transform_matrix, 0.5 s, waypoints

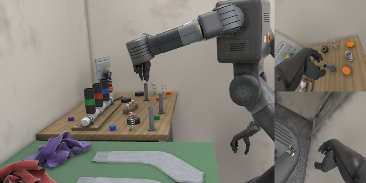R 59 -280 477, 0 0 -100, 100 0 0, 40, tips 15 20 124, 21 74 126, 4 75 125, -12 75 122, -28 77 109. L 497 -23 922, 0 0 -100, -78 63 0, 32, tips 15 -23 124, 24 -70 125, 6 -70 125, -10 -40 66, -21 -39 59. Base. Camera -281 1353 1180, 51 -84 -20, -86 -51 -6
right matrix: 0.000 1.000 0.003 0.059 1.000 0.000 0.001 -0.280 0.001 0.003 -1.000 0.477; gripper: 0.040; thumb: 0.015 0.020 0.124; index: 0.021 0.074 0.126; middle: 0.004 0.075 0.125; ring: -0.012 0.075 0.122; little: -0.028 0.077 0.109
left matrix: -0.626 -0.780 -0.002 0.497 -0.780 0.626 0.004 -0.023 -0.002 0.004 -1.000 0.922; gripper: 0.032; thumb: 0.015 -0.023 0.124; index: 0.024 -0.070 0.125; middle: 0.006 -0.070 0.125; ring: -0.010 -0.040 0.066; little: -0.021 -0.039 0.059
base: 0.000 0.000 0.000

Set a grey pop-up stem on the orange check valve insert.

right matrix: 0.000 1.000 0.003 0.059 1.000 0.000 0.002 -0.280 0.002 0.003 -1.000 0.477; index: 0.021 0.075 0.126
left matrix: -0.645 -0.764 0.001 0.497 -0.764 0.645 -0.003 -0.026 0.002 -0.003 -1.000 0.899; gripper: 0.023; thumb: 0.015 -0.028 0.124; index: 0.024 -0.064 0.125; middle: 0.006 -0.064 0.125
